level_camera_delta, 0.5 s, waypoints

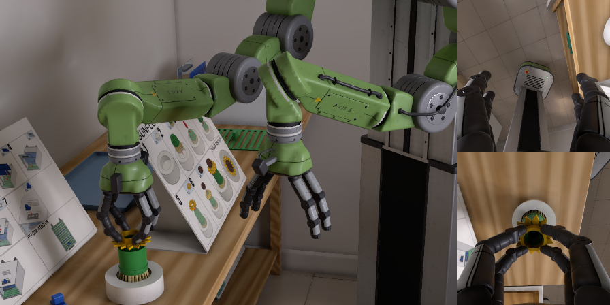R -204 632 1302, 0 100 0, 96 0 -28, 19, tips 19 -17 145, 18 18 145, -18 17 145, -18 -18 145. L 82 576 1232, 0 100 0, -81 0 59, 126, tips 18 74 147, 18 -74 147, -18 -74 147, -18 74 147. Base. Camera 757, -1 34 94, 100 3 0

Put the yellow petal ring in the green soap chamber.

R500503499500500500485t499521490i502469484m502469484r502532484 L500500500 B500500500
